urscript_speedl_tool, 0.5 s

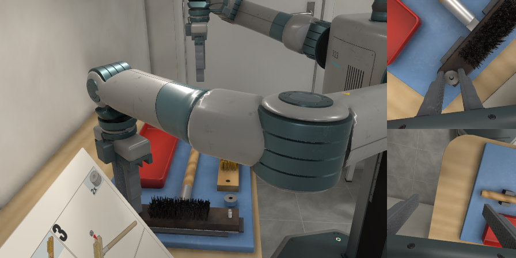R 13 337 1124, 0 100 0, -6 0 -100, 128. L -146 445 564, 0 100 0, 67 0 -74, 27. Camera 505, -2 44 90, 100 4 0

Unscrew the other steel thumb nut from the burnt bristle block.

speedl(in_tool([0.000, 0.000, 0.000, 0.00, 0.00, 0.00]), a=5) # right
rq_move(0) # right
speedl(in_tool([0.000, 0.000, -0.001, 0.01, -0.01, -2.09]), a=5) # left
rq_move(221) # left
